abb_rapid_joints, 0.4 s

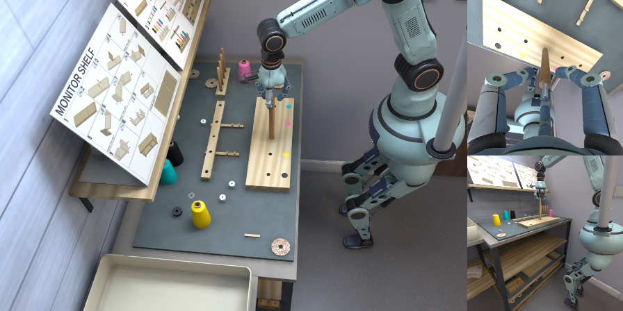R joints -14 14 94 -2 65 115, 463 109 1102, 0 0 -100, -18 -98 0, 40, tips 0 -28 146, 24 14 147, -24 14 146. Torso joints 283. Base. Camera 463 1076 2053, 9 -61 -79, -100 -6 -8
MoveAbsJ [-13.6,13.7,94.0,-1.9,65.2,115.0], vmax, fine, tool0;
g_MoveTo 40.0;
Set_thumb [0.0,-28.1,146.2];
Set_index [24.3,13.8,146.5];
Set_middle [-24.1,14.0,146.0];
Set_torso [282.9];
Set_base [0.0,0.0,0.0];

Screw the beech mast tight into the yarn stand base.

MoveAbsJ [-13.7,13.7,94.1,-2.1,65.1,67.4], vmax, fine, tool0;
g_MoveTo 40.3;
Set_index [24.5,13.8,146.5];
Set_middle [-24.1,14.2,146.0];
